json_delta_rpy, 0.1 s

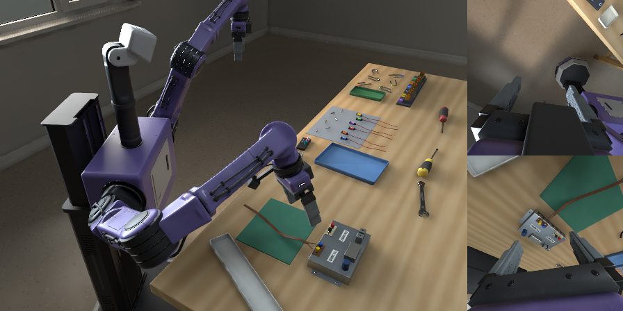R 551 -219 165, 34 2 -94, -44 89 -14, 94. L 333 483 309, 0 0 -100, 0 -100 0, 94. Base. Camera 461 -931 796, -9 82 -56, 99 10 -2

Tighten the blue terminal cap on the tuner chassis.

{"right": {"position": {"x": 0.0, "y": -0.7, "z": -0.5}}}
